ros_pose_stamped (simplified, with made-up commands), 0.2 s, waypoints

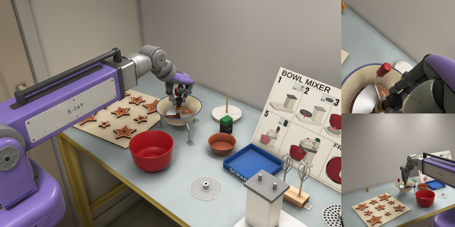R 677 40 991, -1 0 -100, 100 -4 -1, 18, tips 15 30 122, 23 63 123, 6 63 123, -8 28 65, -17 31 57. Base. Camera -107 -759 1683, 57 61 -56, 71 -71 -5
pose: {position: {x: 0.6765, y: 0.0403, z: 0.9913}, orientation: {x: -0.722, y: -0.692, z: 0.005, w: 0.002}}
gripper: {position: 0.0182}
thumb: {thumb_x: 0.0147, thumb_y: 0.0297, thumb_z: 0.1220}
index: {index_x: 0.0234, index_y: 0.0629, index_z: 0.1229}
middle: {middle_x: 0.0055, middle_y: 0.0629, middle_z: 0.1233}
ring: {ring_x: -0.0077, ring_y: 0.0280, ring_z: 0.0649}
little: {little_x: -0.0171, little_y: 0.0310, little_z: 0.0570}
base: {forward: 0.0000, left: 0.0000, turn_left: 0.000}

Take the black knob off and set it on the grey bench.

pose: {position: {x: 0.6760, y: 0.0404, z: 0.9914}, orientation: {x: -0.544, y: -0.839, z: -0.001, w: 0.005}}
gripper: {position: 0.0035}
thumb: {thumb_x: 0.0176, thumb_y: 0.0517, thumb_z: 0.1139}
index: {index_x: 0.0217, index_y: 0.0510, index_z: 0.1201}
middle: {middle_x: 0.0054, middle_y: 0.0520, middle_z: 0.1190}
ring: {ring_x: -0.0077, ring_y: 0.0281, ring_z: 0.0638}
little: {little_x: -0.0167, little_y: 0.0313, little_z: 0.0573}
base: {forward: -0.0002, left: 0.0000, turn_left: 0.000}
